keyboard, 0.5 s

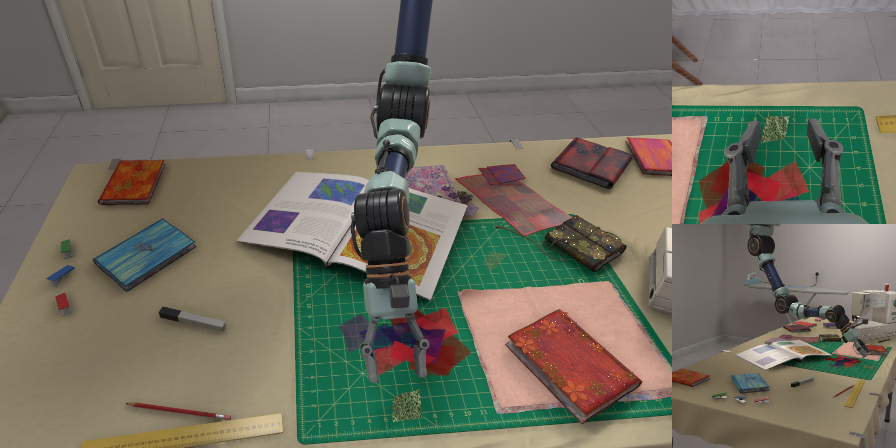R 84 671 444, 8 73 -67, -99 0 -12, 59. Camera 750, -1 65 76, 100 1 0

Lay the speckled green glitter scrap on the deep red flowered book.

> d17 f31 s11 q2
